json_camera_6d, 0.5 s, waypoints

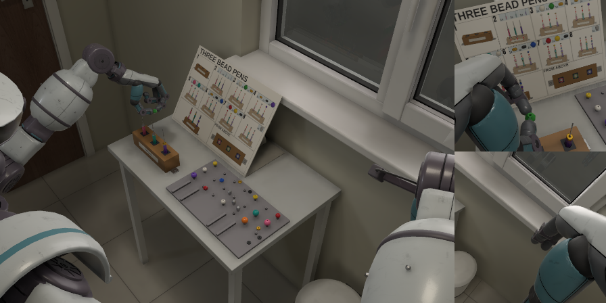R 345 142 811, -1 75 67, 64 -51 58, 119, tips 21 -14 152, 30 130 154, 6 130 155. L -240 -127 1528, 23 90 38, -76 41 -51, 2, tips 24 -42 132, 27 -73 135, 9 -55 81. Base. Camera 1823, 0 -74 -67
{"right": {"position": [0.345, 0.142, 0.811], "rotation": [-0.770, -0.430, 0.472, 0.638, -0.510, 0.577], "gripper": 0.119, "thumb": [0.021, -0.014, 0.152], "index": [0.030, 0.130, 0.154], "middle": [0.006, 0.130, 0.155]}, "left": {"position": [-0.240, -0.127, 1.528], "rotation": [0.613, 0.172, -0.771, -0.757, 0.406, -0.512], "gripper": 0.002, "thumb": [0.024, -0.042, 0.132], "index": [0.027, -0.073, 0.135], "middle": [0.009, -0.055, 0.081]}, "base": [0.000, 0.000, 0.000]}

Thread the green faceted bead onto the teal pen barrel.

{"right": {"position": [0.345, 0.142, 0.810], "rotation": [-0.770, -0.429, 0.473, 0.638, -0.515, 0.572], "gripper": 0.119, "thumb": [0.021, -0.014, 0.152], "index": [0.030, 0.130, 0.154], "middle": [0.006, 0.130, 0.155]}, "left": {"position": [-0.262, -0.127, 1.535], "rotation": [0.548, 0.125, -0.827, -0.801, 0.362, -0.476], "gripper": 0.001, "thumb": [0.025, -0.044, 0.132], "index": [0.028, -0.071, 0.134], "middle": [0.009, -0.055, 0.081]}, "base": [0.000, 0.000, 0.000]}
